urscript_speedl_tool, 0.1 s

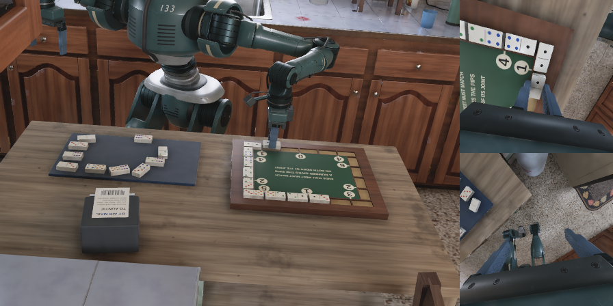R -505 584 1592, 0 100 0, -88 0 48, 110. L 175 755 1396, -2 100 5, 2 -5 100, 24. Base. Camera 1647, 3 50 87, 100 -7 0

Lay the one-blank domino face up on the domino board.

speedl(in_tool([0.000, 0.000, 0.000, 0.00, 0.00, 0.00]), a=5) # right
rq_move(0) # right
speedl(in_tool([-0.003, -0.003, 0.021, 0.00, 0.00, 0.00]), a=5) # left
rq_move(221) # left
set_base([0.000, 0.000, 0.00])
